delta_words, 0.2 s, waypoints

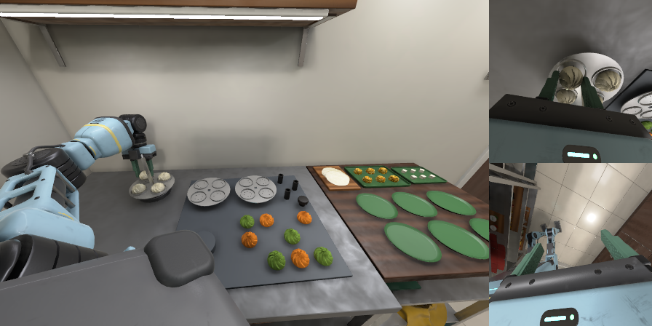R 399 159 -253, 0 100 0, 66 0 -75, 110. L -423 401 564, 2 98 -21, 100 0 7, 43. Base. Head 49 32. Camera 1312, 0 52 85, 100 0 0

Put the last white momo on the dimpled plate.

R right 0 L right 2 down 9 near 1 tipaway 0 close 1 B500500500
